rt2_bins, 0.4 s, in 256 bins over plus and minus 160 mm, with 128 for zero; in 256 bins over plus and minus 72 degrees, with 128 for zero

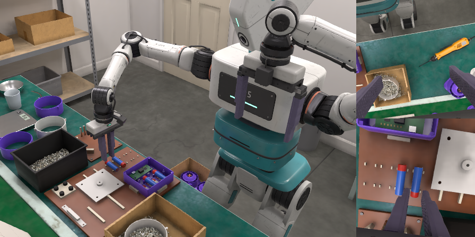R 390 -404 62, 0 -1 -100, 100 2 0, 23. L 322 169 448, 0 0 -100, 0 100 0, 128. Base. Camera 997 519 928, -61 -57 -54, -69 72 3

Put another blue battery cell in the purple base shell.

0 127 128 107 129 128 127 209 128 128 128 128 128 128 0 128 128 128
